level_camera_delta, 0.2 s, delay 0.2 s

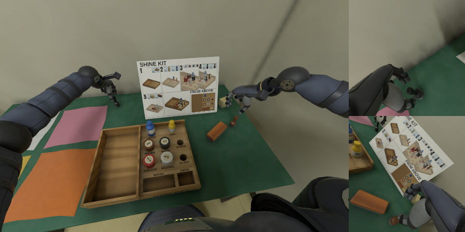R 273 397 399, -1 100 0, -57 -1 82, 42, tips 15 18 124, 23 75 125, 6 76 125, -10 40 66, -21 39 60. L -355 463 562, 0 100 0, 22 0 -98, 43, tips 15 -18 125, 24 -76 125, 6 -75 125, -10 -40 67, -21 -40 59. Base. Head -12 49. Camera 542, 0 75 66, 100 0 0

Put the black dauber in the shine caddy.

R532526508500505500501t500500500i500500500m500500500r500500500l500500500 L500504499500500500499t500500500i500501500m500501500r500500500l501500500 B500500500
